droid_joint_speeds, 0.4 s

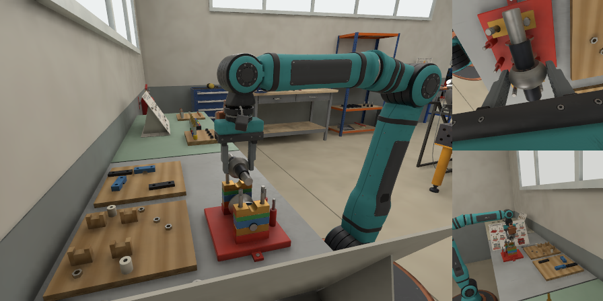R joints -4 -15 105 0 89 95, 504 34 1043, 0 0 -100, 100 0 0, 56. Base. Camera 667 551 1282, -23 -91 -34, -97 25 -1

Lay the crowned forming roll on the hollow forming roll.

[-0.01, -0.03, 0.05, 0.00, -0.01, 0.01, 0.58, 0.000, 0.000, 0.000]
